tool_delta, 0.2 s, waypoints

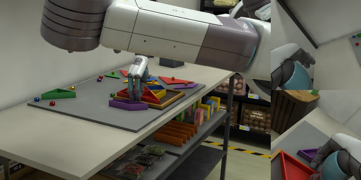R 19 498 1524, 0 100 0, -49 0 -87, 11, tips 22 42 153, 34 73 155, 11 73 154. L -124 223 1170, 0 100 0, 99 0 -17, 119, tips 22 14 152, 30 -130 154, 6 -130 154. Camera 549, 1 30 96, 100 -2 0

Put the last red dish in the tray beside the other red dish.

R500500500500500500506t500498500i500503500m498503500
